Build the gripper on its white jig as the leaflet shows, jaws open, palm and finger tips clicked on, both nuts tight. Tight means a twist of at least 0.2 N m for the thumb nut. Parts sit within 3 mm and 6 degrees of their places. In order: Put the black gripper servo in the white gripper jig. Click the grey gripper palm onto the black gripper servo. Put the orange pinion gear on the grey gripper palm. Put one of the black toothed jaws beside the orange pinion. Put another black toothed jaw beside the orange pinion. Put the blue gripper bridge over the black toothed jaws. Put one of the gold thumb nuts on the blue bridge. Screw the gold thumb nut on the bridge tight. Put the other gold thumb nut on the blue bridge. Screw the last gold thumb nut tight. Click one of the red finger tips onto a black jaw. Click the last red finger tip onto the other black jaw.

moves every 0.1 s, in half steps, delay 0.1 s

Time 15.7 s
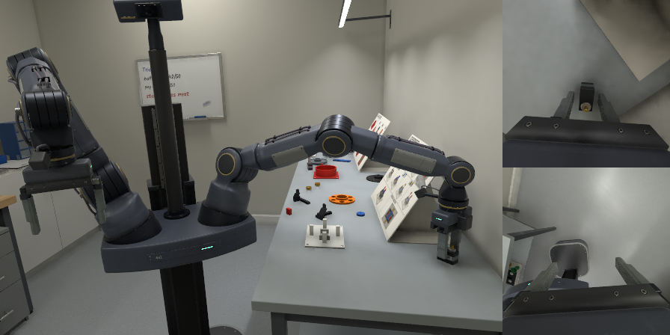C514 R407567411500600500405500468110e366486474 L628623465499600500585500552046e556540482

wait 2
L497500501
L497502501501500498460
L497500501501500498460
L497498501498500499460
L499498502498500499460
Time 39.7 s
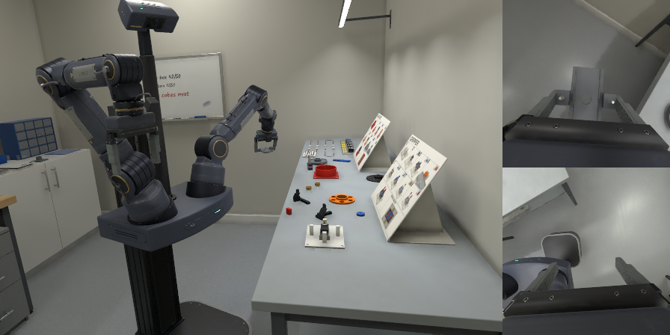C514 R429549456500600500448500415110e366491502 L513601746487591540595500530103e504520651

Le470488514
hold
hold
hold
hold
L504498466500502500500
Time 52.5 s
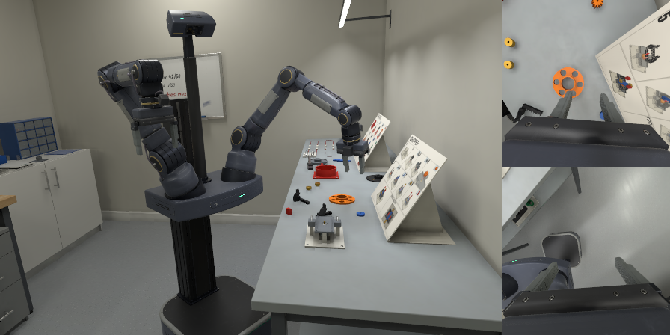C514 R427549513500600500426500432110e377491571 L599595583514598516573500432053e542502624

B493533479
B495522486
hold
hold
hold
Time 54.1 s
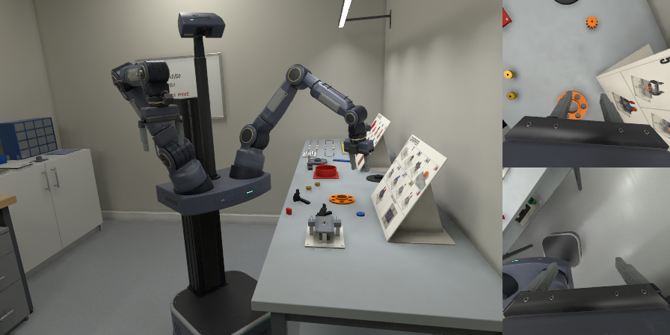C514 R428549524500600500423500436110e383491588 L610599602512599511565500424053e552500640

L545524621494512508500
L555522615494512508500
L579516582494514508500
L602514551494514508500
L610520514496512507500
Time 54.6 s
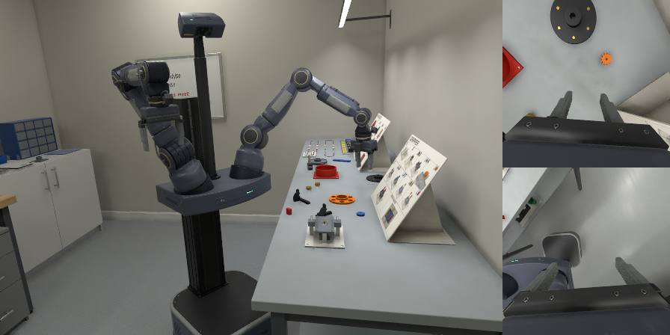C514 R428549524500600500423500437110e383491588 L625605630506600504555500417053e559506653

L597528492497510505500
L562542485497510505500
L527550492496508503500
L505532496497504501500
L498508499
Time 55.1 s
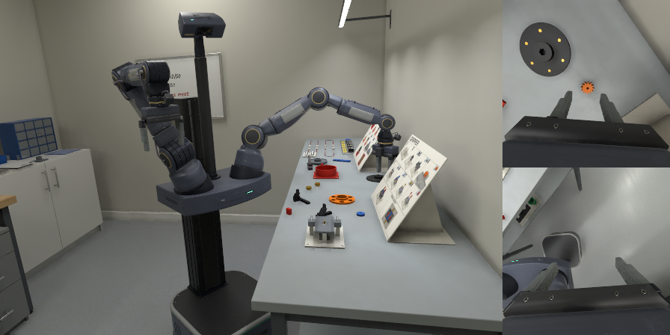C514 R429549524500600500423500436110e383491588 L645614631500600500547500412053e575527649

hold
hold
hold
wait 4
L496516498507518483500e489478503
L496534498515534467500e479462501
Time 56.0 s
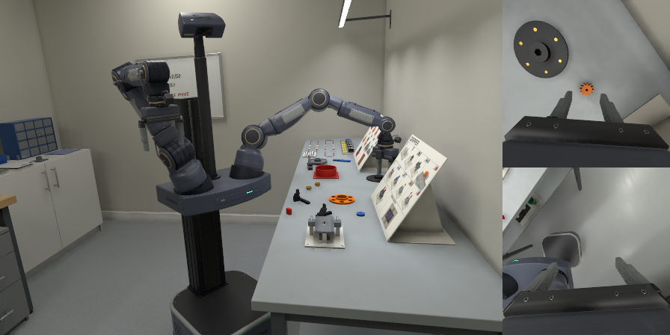C514 R428549524500600500423500436110e383491588 L645616630500600500547500411053e575527649

L496538495514536464500
L496536495510528472500
L496532498505518482500
L497528501
L497516501
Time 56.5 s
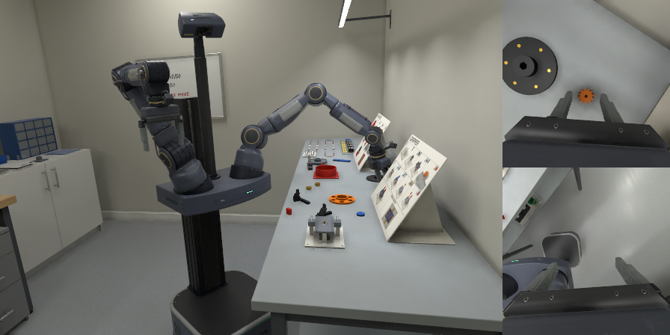C514 R428549524500600500423500436110e383491588 L645625629525597506523500403053e572521648

hold
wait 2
L499498502500500500460
L499498502500500500460
L497498501500500500460
hold
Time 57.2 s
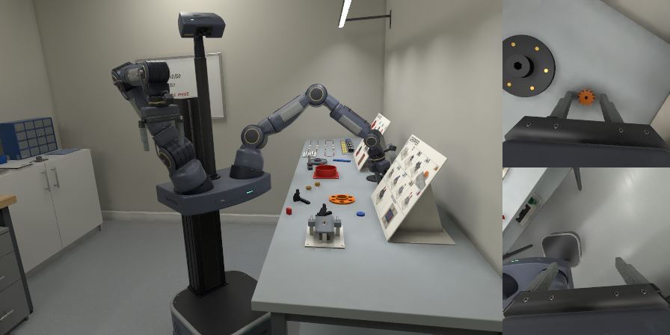C514 R428549524500600500423500436110e383491588 L645627630525597506522500403053e572522648

L500496500500500500460
L500498500500500500490
L497498501500500500490
L497498501500500500490
hold
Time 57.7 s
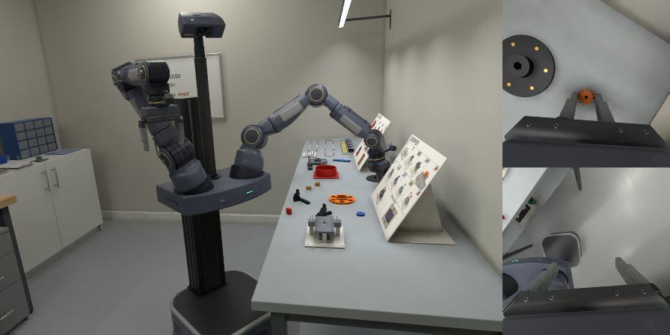C514 R428549524500600500423500436110e383491588 L645627629525597506522500403033e572522648

hold
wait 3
L499466502
L497430501
L487398502500504500500
L470394505500510500500
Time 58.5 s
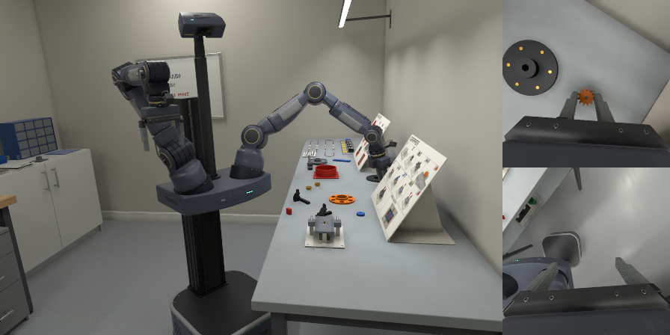C514 R428549524500600500423500436110e383491588 L645620630525597506522500403033e570518649

L431420511500514500500
L392460512500516500500
L375484484500516500500
L380492449499516502500
L404496416501516503500
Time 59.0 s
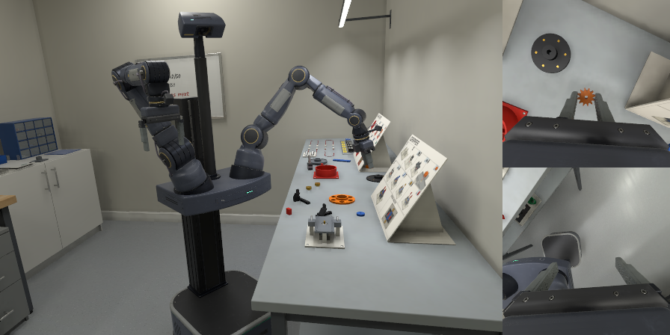C514 R428549524500600500423500436110e383491588 L625604630527596503510500401033e553500656

L421498396501516503500e485488476
L430496383500516500500e497498467
L435496383500514500500
L434496380500514500500
L437496384499516502500
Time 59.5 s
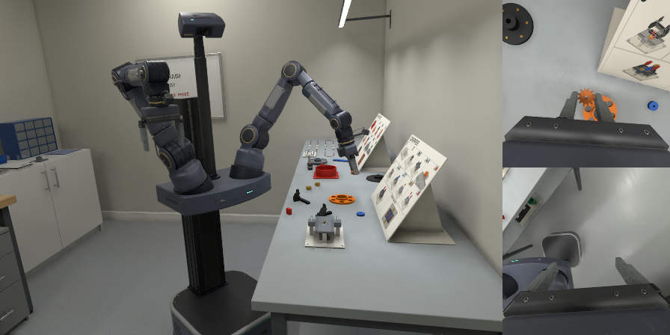C514 R428549524500600500423500436110e383491588 L605603606526597500497500400033e548496649

L435494378497516501500
L436494381498516499500
L436494381500516500500
L436494381500516500500
L436494381498516499500
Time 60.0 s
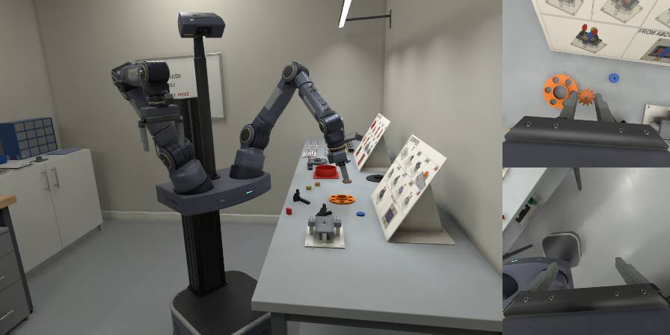C514 R428549524500600500423500436110e383491588 L587602572525597496482500402033e548499633

L435494383498516499500e495526427
L435494383500516500500
L435496383500516500500
L436496381497516501500
L438496384497516501500
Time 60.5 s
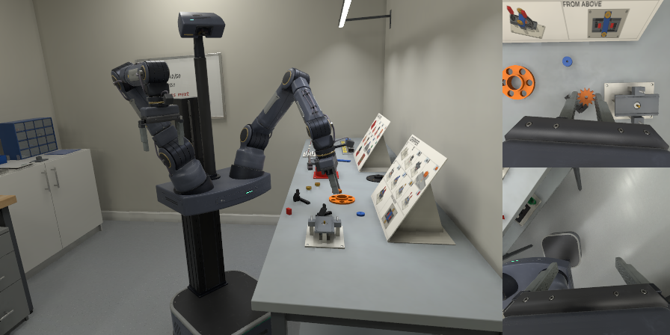C514 R428549524500600500423500436110e383491588 L569601540525597493468501405033e545506612

L441498393498514499500
L445504402500514500500
L460516430498510499500
L477526458498508499500
L490520481
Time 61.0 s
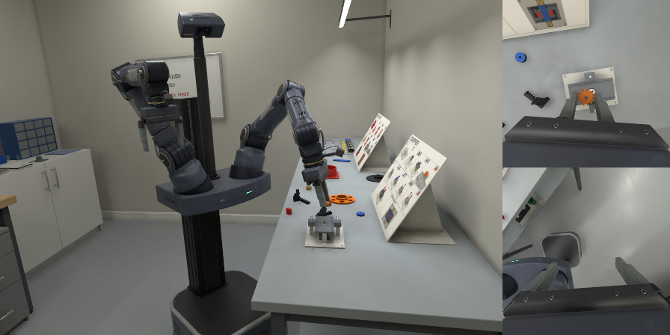C514 R428549524500600500423500436110e383491588 L555602514523597489457500410033e538517593

hold
hold
hold
hold
hold
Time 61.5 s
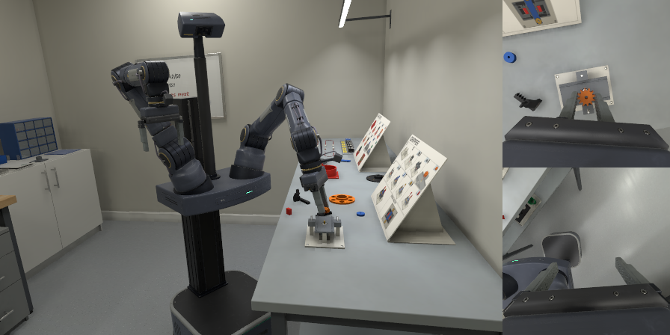C514 R428549524500600500423500437110e383491588 L553605511523597488455500411033e537519591

L503500506
hold
hold
hold
L498518504
L498536504
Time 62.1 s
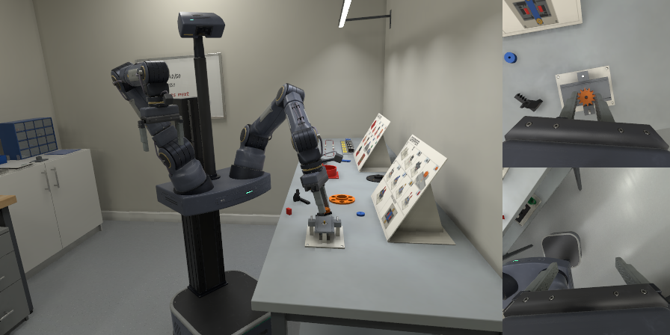C514 R428549524500600500423500436110e383491588 L554605511523597488455500411033e537519591

L498534504
L499516502e508512497
L499504502
hold
L501500503
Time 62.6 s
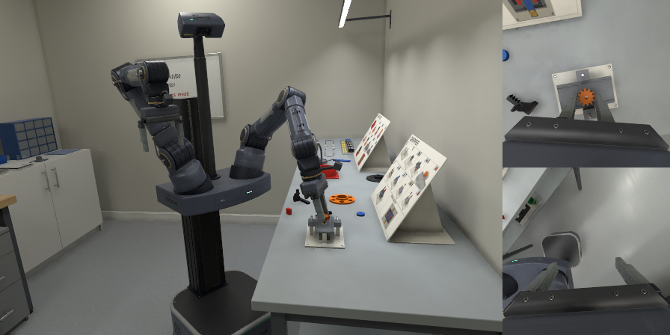C514 R428549524500600500423500436110e383491588 L553611511523597488455500411033e538522590

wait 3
L499500502
L501504503
L501506503
L501508503
L499510502
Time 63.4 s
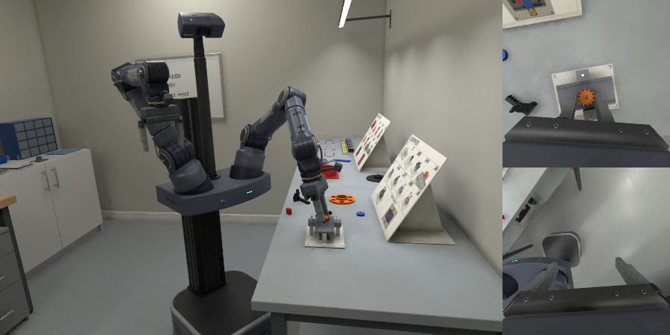C514 R428549524500600500423500436110e383491588 L553613511523597488455500411033e538523589

L499510502
L501510503
L501508503
L501506503
hold
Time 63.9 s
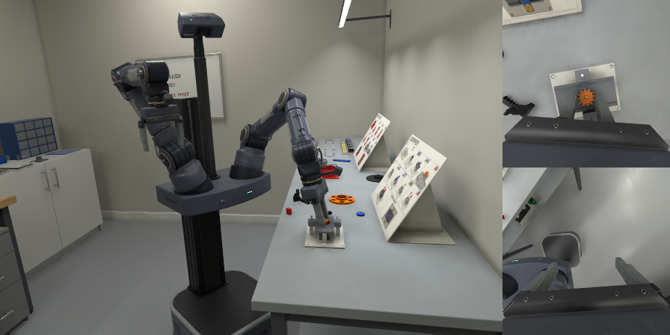C514 R428549524500600500423500436110e383491588 L553615511523597488455500411033e538524589

hold
L499502502500500500512
hold
hold
hold
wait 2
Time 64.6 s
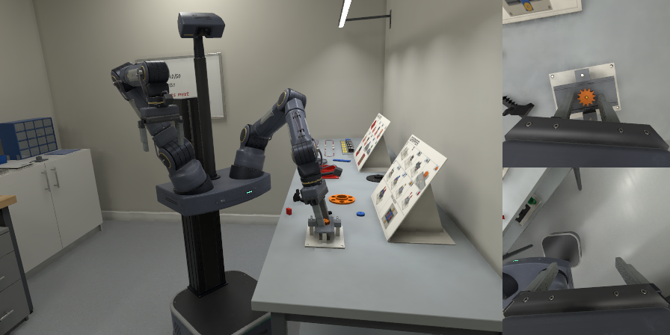C514 R428549524500600500423500436110e383491588 L553616511523597488455500411045e538524588

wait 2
L501472503499498502500
L502446510501490503500
L507436542503466508500
L512450581505440516500
L518468609503426520500
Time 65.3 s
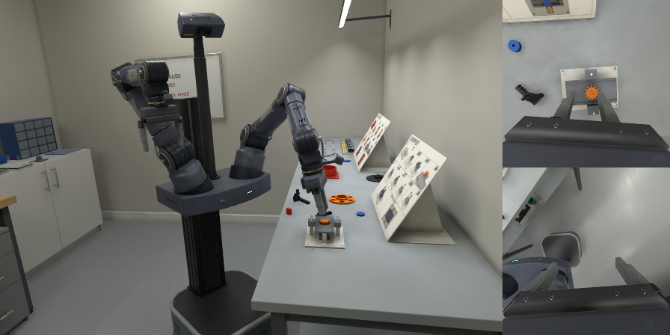C514 R428549524500600500423500436110e383491588 L554606517521598493471500404045e538519592

L519484618502420522496
L519494616498424521500
L516502603497434519500
L513514579497444514500e524480553
L506524548496458512500e519496528
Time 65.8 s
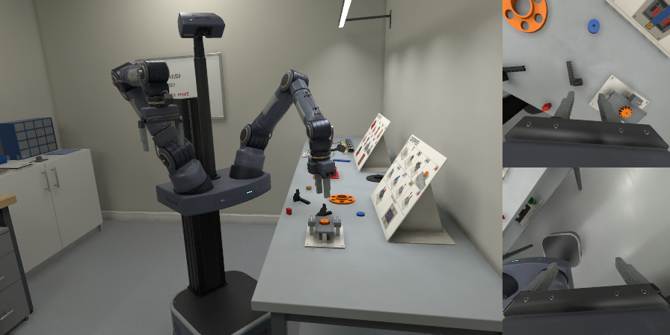C514 R428549524500600500423500436110e383491588 L559604545504600501535499406041e544507610

L503520524499476506500e511502510
hold
L498500504500500500500
hold
hold
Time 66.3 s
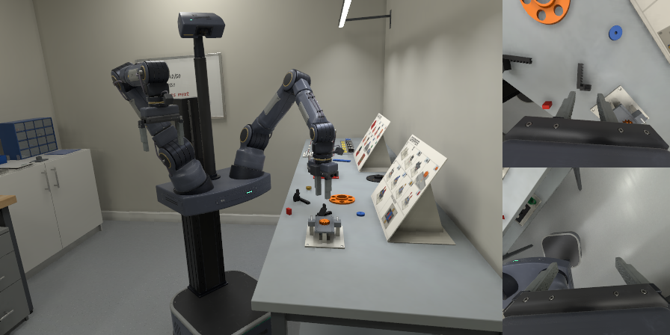C514 R428549524500600500423500436110e383491588 L560607549500600500549500413041e546506613

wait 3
L500500500
hold
hold
L499498502
hold
L499502502
L499522502500498500500
L499544502
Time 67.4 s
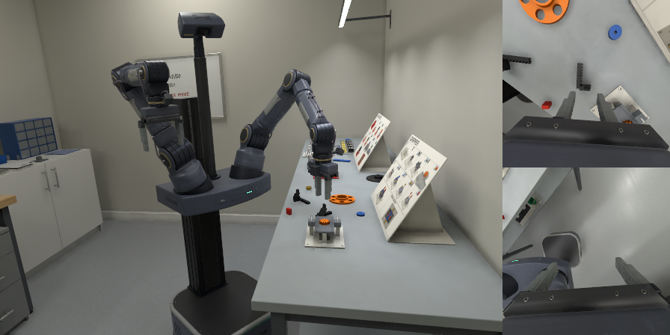C514 R428549524500600500423500436110e383491588 L560608548500600500549500413041e546506613

L502556501
L500554500
L499544502
L499530502
L501516503
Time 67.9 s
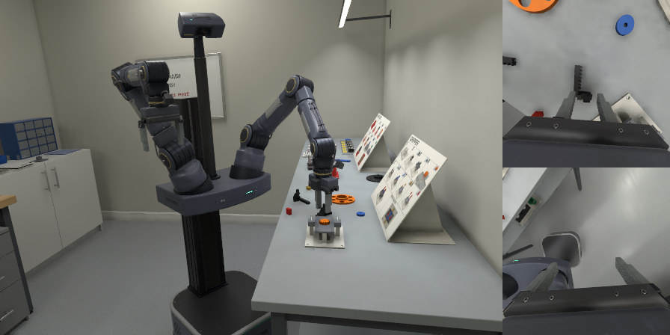C514 R428549524500600500423500436110e383491588 L560621548500600500549500413041e548512608

hold
hold
hold
L499498502500500500460
hold
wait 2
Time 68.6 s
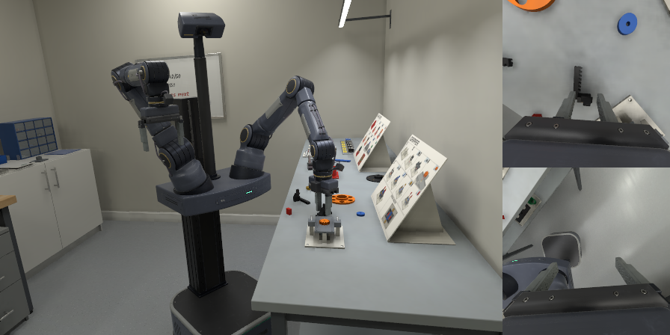C514 R428549524500600500423500436110e383491588 L560622549500600500549500413037e549513607

hold
L499500502
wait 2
L499472502
L499444502499504502500
L499428502500526500500
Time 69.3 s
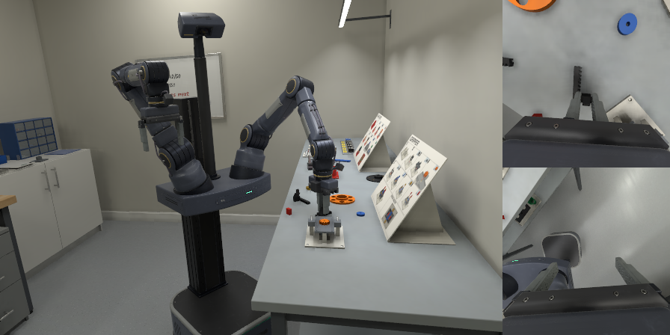C514 R428549524500600500423500436110e383491588 L560621549500600500549500413019e548512608

L499432502500550500500
L500436496500570500500
L498446490500580500500
L496458478500582500500e516510504
L493468462500586500500
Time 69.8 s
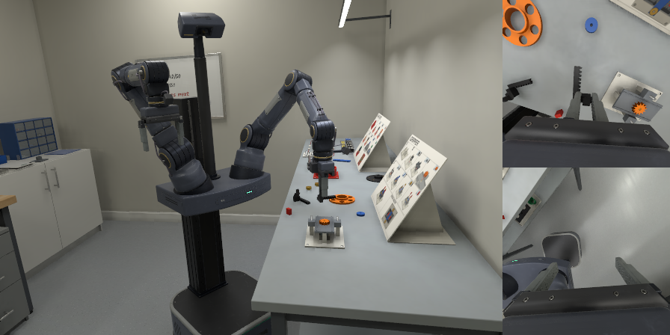C514 R428549524500600500423500436110e383491588 L560605548500600500512500401019e548507615

L493480453500586500500
L491486448500584500500
L491492448500584500500
L491494448500584500500
L491498448500586500500
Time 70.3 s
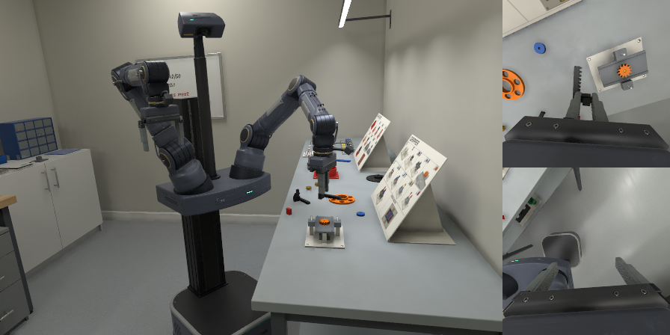C514 R428549524500600500423500436110e383491588 L558599535500600500434500425019e551514609

L491500448500586500500
L490502450498584499500
L493508453498582499500e500546462
L495522470500572500500
L498536486500558500500
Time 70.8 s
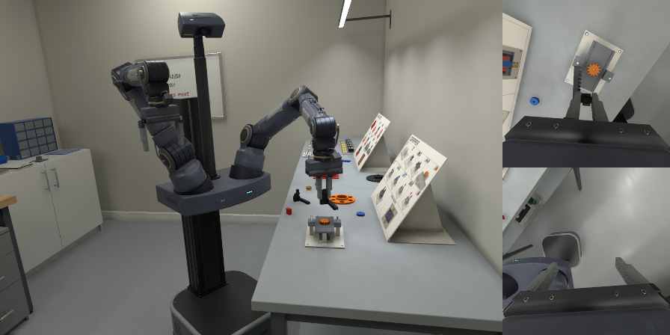C514 R428549524500600500423500436110e383491588 L555599521500600500400500492019e551524598

L499530497498532499500
L499516502498512499500
L499508502
L499506502
L501504503
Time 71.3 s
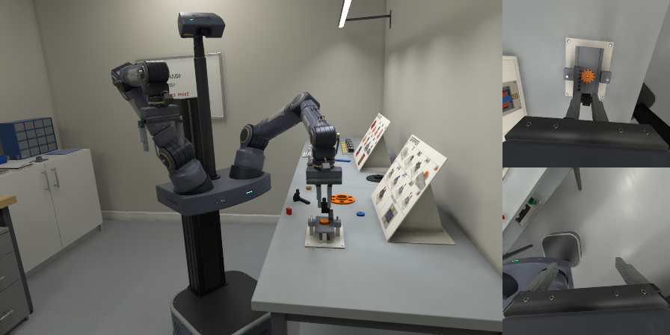C514 R428549524500600500423500436110e383491588 L555606519500600500402500520019e552529595

L501502503
hold
hold
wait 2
L499502502
L499504502499500502500
